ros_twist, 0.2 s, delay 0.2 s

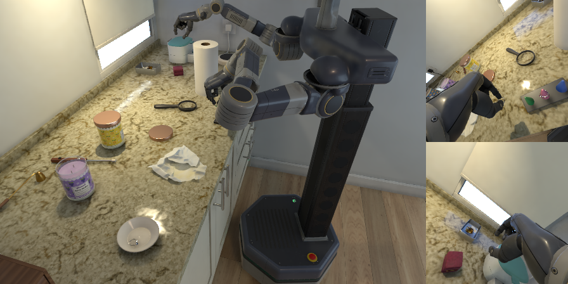R 554 -557 199, 40 -10 -91, 89 -22 41, 16, tips 15 25 124, 15 68 125, 6 44 74, -10 40 66, -21 39 60. L 392 6 122, 0 0 -100, -98 21 0, 0, tips 15 -35 123, 17 -53 124, 7 -45 63, -10 -43 56, -22 -42 51. Base. Camera 423 985 678, -2 -80 -61, -100 3 -1

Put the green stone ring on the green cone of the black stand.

right_twist: {linear: {x: 0.001, y: -0.003, z: -0.002}, angular: {x: 0.00, y: 0.00, z: 0.00}}
right_gripper: {position: 0.016}
right_thumb: {thumb_x: 0.000, thumb_y: 0.000, thumb_z: 0.000}
right_index: {index_x: 0.000, index_y: 0.000, index_z: 0.000}
right_middle: {middle_x: 0.000, middle_y: 0.000, middle_z: 0.000}
right_ring: {ring_x: 0.000, ring_y: 0.000, ring_z: 0.000}
right_little: {little_x: 0.000, little_y: 0.000, little_z: 0.000}
left_twist: {linear: {x: -0.009, y: -0.025, z: -0.003}, angular: {x: 0.00, y: 0.00, z: -0.09}}
left_gripper: {position: 0.000}
left_thumb: {thumb_x: 0.000, thumb_y: 0.000, thumb_z: 0.000}
left_index: {index_x: 0.000, index_y: 0.000, index_z: 0.000}
left_middle: {middle_x: 0.000, middle_y: 0.000, middle_z: 0.000}
left_ring: {ring_x: 0.000, ring_y: 0.000, ring_z: 0.000}
left_little: {little_x: 0.000, little_y: 0.000, little_z: 0.000}
cmd_vel: {linear: {x: 0.000, y: 0.000}, angular: {z: 0.00}}
